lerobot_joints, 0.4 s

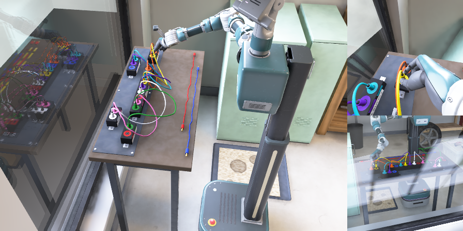R joints 61 75 -83 83 32 -52 141, 586 -559 76, 61 6 -79, 0 -100 -8, 2, tips 14 35 124, 16 59 126, 7 45 62, -10 43 56, -22 42 50. Torso joints 742. Base. Camera 196 1061 1120, 12 -72 -69, -99 -16 0
{"j1.pos": 61.0, "j2.pos": 74.7, "j3.pos": -82.9, "j4.pos": 83.1, "j5.pos": 32.1, "j6.pos": -51.7, "j7.pos": 141.4, "grip.pos": 2, "thumb_x.pos": 14.1, "thumb_y.pos": 35.0, "thumb_z.pos": 124.0, "index_x.pos": 15.7, "index_y.pos": 58.5, "index_z.pos": 126.0, "middle_x.pos": 6.9, "middle_y.pos": 45.2, "middle_z.pos": 62.2, "ring_x.pos": -10.4, "ring_y.pos": 42.7, "ring_z.pos": 55.7, "little_x.pos": -22.1, "little_y.pos": 42.1, "little_z.pos": 50.5, "t1.pos": 741.5, "forward.pos": 0.0, "left.pos": 0.0, "turn_left.pos": 0.0}

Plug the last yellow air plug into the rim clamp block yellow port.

{"j1.pos": 60.6, "j2.pos": 74.4, "j3.pos": -83.0, "j4.pos": 82.7, "j5.pos": 31.8, "j6.pos": -51.4, "j7.pos": 141.8, "grip.pos": 0, "thumb_x.pos": 17.0, "thumb_y.pos": 46.8, "thumb_z.pos": 120.7, "index_x.pos": 18.1, "index_y.pos": 46.2, "index_z.pos": 122.0, "middle_x.pos": 6.8, "middle_y.pos": 45.2, "middle_z.pos": 62.2, "ring_x.pos": -10.2, "ring_y.pos": 42.3, "ring_z.pos": 56.0, "little_x.pos": -21.7, "little_y.pos": 42.1, "little_z.pos": 50.4, "t1.pos": 741.5, "forward.pos": 0.0, "left.pos": 0.0, "turn_left.pos": 0.0}
